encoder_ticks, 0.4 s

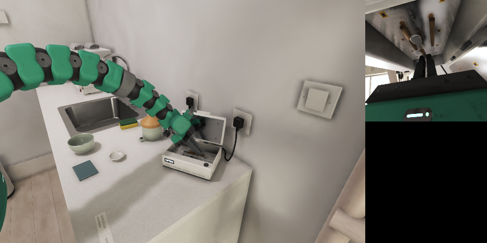R joints 37 20 -28 14 -25 15 96, 754 -190 57, 37 -57 -73, 86 50 4, 6. Torso joints 422. Camera 323 -648 509, 54 71 -45, 79 -61 -1
2474,2278,1724,2202,1765,2214,3139,6,422

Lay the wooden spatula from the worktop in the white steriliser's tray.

2477,2286,1723,2200,1735,2214,3164,0,422
